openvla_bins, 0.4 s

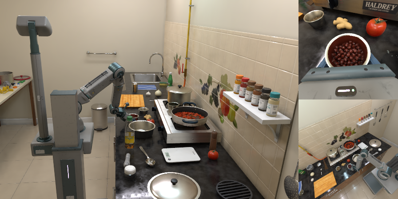R -132 173 2135, 64 46 62, 57 27 -78, 89. Base. Camera 861, 3 -95 -31

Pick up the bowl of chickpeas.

135 96 113 129 130 128 140 128 128 128
